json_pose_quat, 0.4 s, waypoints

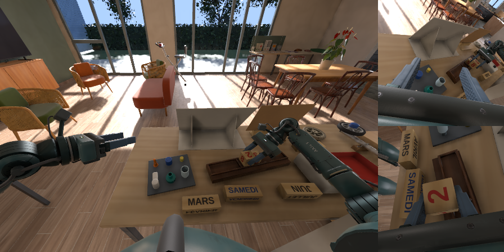R 454 -306 123, -10 70 -70, 99 9 -6, 47. L 436 167 306, 62 -70 -35, -64 -71 29, 73. Base. Camera 116 -9 584, 79 -8 -61, -10 -99 0
{"right": {"position": [0.454, -0.306, 0.123], "rotation": [0.302, -0.631, -0.673, -0.239], "gripper": 0.047}, "left": {"position": [0.436, 0.167, 0.306], "rotation": [0.311, 0.793, -0.216, 0.477], "gripper": 0.073}, "base": [0.000, 0.000, 0.000]}

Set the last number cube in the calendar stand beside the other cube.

{"right": {"position": [0.449, -0.334, 0.119], "rotation": [0.288, -0.609, -0.696, -0.248], "gripper": 0.037}, "left": {"rotation": [0.313, 0.793, -0.216, 0.477]}, "base": [0.000, 0.000, 0.001]}
